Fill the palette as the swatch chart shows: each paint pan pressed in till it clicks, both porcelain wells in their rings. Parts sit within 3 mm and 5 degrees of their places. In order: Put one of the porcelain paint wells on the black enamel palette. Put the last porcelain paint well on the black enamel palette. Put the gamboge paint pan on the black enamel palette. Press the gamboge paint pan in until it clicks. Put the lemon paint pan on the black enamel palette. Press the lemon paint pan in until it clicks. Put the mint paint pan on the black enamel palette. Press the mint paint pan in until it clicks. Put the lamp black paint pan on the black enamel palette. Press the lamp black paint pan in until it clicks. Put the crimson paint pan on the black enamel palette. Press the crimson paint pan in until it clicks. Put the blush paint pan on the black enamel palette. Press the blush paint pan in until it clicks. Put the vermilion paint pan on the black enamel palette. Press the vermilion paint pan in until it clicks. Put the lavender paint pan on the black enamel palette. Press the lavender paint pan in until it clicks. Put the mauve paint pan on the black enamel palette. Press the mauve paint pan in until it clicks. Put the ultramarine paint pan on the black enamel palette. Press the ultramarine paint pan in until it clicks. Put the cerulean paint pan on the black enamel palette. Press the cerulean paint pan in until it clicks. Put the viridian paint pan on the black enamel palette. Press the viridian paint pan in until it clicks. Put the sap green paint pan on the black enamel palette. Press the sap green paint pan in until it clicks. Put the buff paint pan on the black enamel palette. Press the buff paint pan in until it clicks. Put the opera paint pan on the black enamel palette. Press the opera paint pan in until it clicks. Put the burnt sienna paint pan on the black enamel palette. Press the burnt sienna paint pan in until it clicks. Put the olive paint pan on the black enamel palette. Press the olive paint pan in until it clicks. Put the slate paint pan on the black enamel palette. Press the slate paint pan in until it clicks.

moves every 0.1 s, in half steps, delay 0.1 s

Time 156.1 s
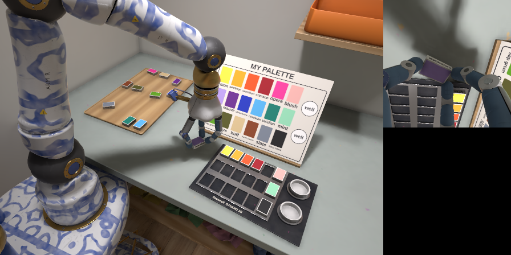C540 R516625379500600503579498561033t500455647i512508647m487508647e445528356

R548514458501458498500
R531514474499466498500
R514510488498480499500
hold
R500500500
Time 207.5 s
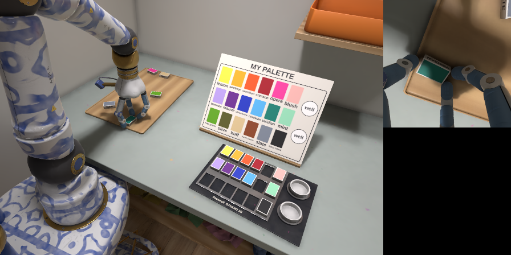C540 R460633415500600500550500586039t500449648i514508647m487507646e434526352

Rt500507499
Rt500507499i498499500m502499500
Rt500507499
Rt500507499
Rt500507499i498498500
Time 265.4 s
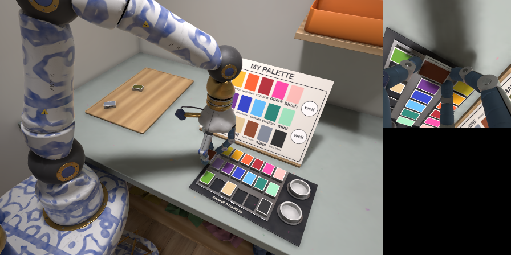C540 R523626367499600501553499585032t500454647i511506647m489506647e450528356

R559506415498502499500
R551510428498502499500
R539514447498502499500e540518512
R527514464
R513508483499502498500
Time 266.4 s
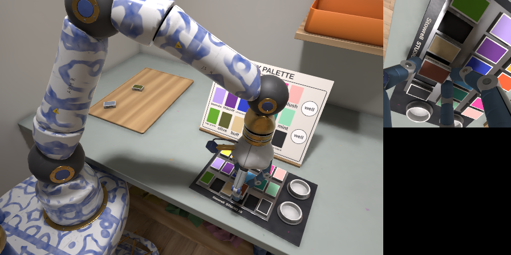C540 R539629345500600500555500583032t500454647i511506647m489506647e465534358

R501518496
R501516498502500501500
R500512500
R500508500
hold
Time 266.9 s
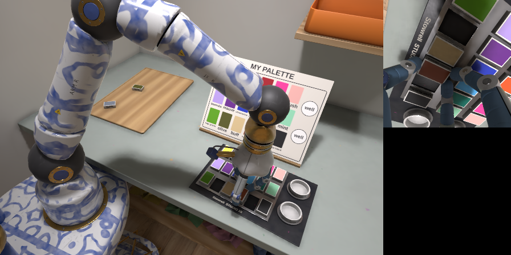C540 R539633344499600504555497583032t500454647i511506647m489506647e468535358

hold
Rt500494500i502501500m498501500
Rt500493500
Rt500493500
Rt500494500m498501500
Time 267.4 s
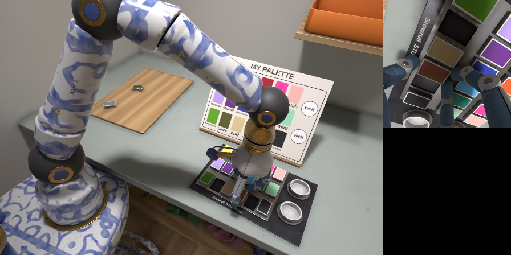C540 R539633344499600504555497583037t500449647i512507647m488507647e468535358

Rt500498500
Rm498501501
Rt500501500m499500501
Rm500500501
Rt500501500m501499500
hold
Rm502499500
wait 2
Rm500500499
Rm499501500
R499498502m498501499
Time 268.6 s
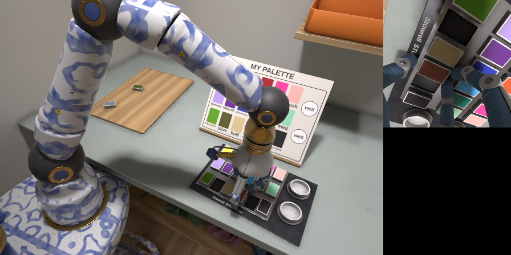C540 R539633344499600504555497583038t500446647i513507647m488507647e468535358

R501490502m497501500
R503482503m498501500
R507478511501500498500t500501500m500500501
R515478521502500494500
R517484528502500492500m501500500
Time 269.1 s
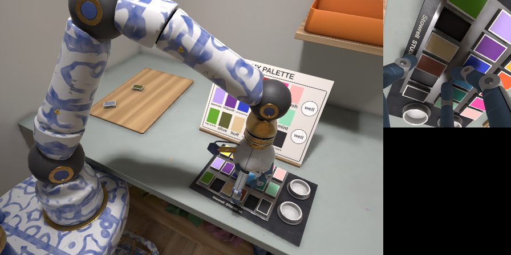C540 R541629347501600505555495583040t500447647i513507647m486508647e466534358

R517494526507500492500
R513504519509500492500
R506514508
R499518502
R500520500
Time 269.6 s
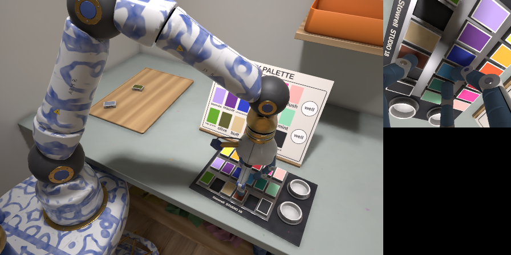C540 R543629350506599508555490583039t500447647i513507647m487508647e466534358

R499522502
R501520502
Rt500498501
Rt500497502
Rt500496503
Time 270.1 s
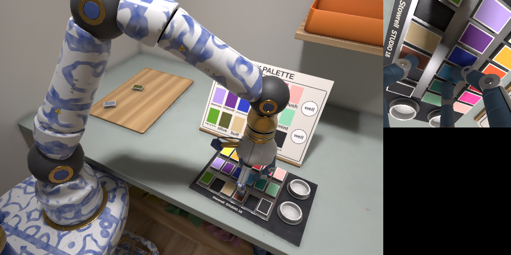C540 R543630350505600506555493583038t500449646i513507647m487508647e467535359

R499508502t500499501
R499492502
R493482508507504496500
R483476522505510497500
R468482543502518501500
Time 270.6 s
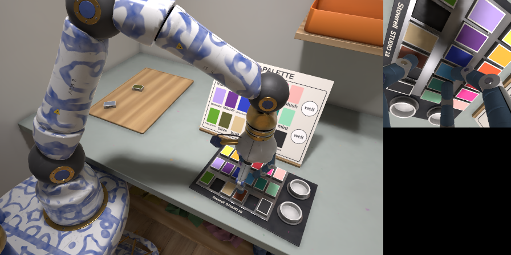C540 R542628352506600508557490582039t500448647i513507647m487508647e465534358

R454490563500524500500
R442494577500528500500
R435496585499528502500
R433498591499526504500
R432498595499526504500
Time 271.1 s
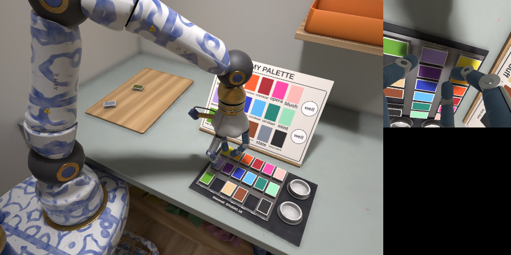C540 R529626370507600505574491567039t500448647i513507647m487508647e452529358

R433498591501528502500
R433500593501528502500
R431500592501528504500
R433500593501528504500
R431500592501528504500
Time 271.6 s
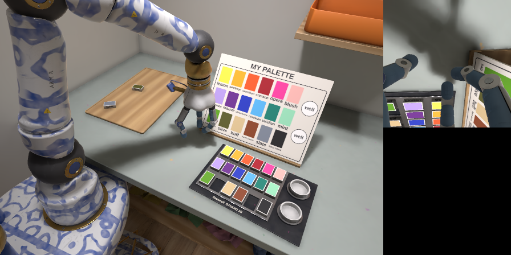C540 R509625397506600503589494544039t500448647i513507647m487508647e443527357

R430500594501528504500
R433500593501526502500
R432500595501528502500
R431500592501528504500
R431500592501528504500
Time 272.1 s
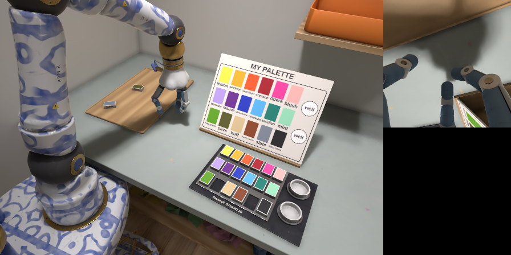C540 R493625419505600501597495523039t500448647i513507647m487508647e441528362

R431500592501528502500
R431500592501526502500
R433500593503526503500
R433502591503528505500
R437504586501528504500e480522559
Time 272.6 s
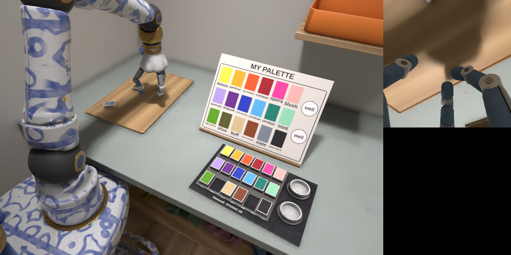C540 R475625443502600500600498498039t500448647i513507647m487508647e439532375

R441508578501526502500
R452512563503524503500
R468514545503520503500
R484512526502514501500
R492506512
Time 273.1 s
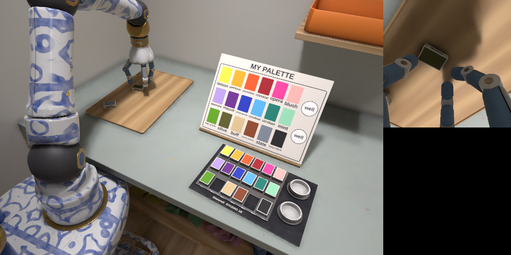C540 R462628460500600499597500476039t500448647i513507647m487508647e434537388

hold
hold
hold
R500506500
R498512501
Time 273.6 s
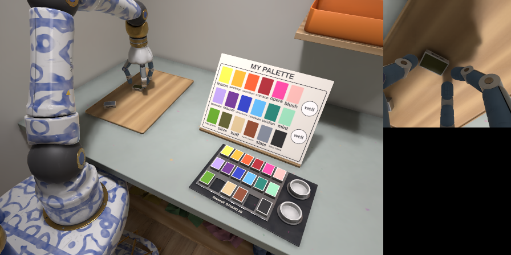C540 R462629461500600500597500475039t500448647i513507647m487508647e434538389

R498520501
R500524500
R500518500
hold
hold
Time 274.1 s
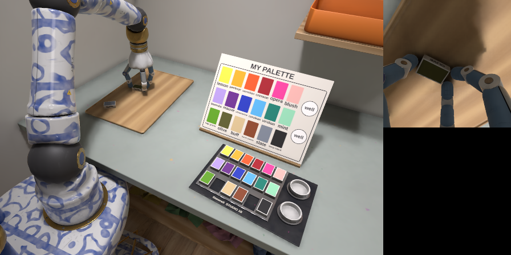C540 R461633461500600500597500475039t500448647i513507647m487508647e434539391

hold
Rt500504500i498499499m502499500
Rt500506500i498499500
Rt500507500
Rt500506500m502499500
Rt500507500i499499500
Rt500507499i498498499m502498500
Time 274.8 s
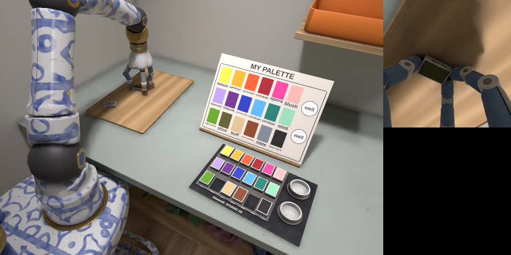C540 R461633461500600500597500475033t500454647i511507647m489507647e434539391

Rt500507499i497496498m502496499
Rm502495498
Rt500507499i498495498
Ri498495498
hold
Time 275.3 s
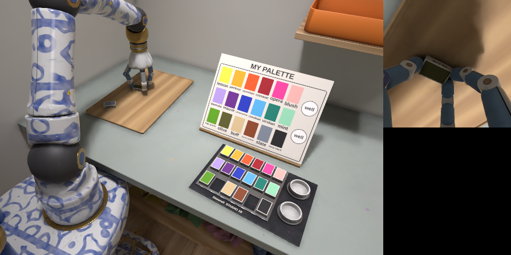C540 R461633461500600500597500475031t500455647i511507647m490507647e434539391

hold
R501484498
R503470497
R511466484500492500500
R520474466500482500500
R534480443500476500500
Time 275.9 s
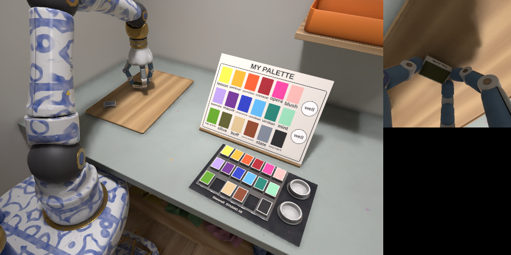C540 R463628459500600500598500479031t500455647i511507647m489507647e435536386

R546486424500472500500
R554490410500470500500
R558496405498472499500
R561498401498472499500
R561500401498470499500
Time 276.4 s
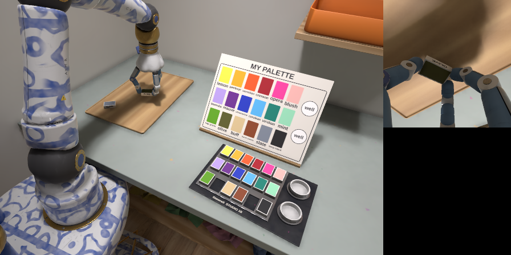C540 R474625439500600501600500502031t500455647i511507647m489507647e438531373

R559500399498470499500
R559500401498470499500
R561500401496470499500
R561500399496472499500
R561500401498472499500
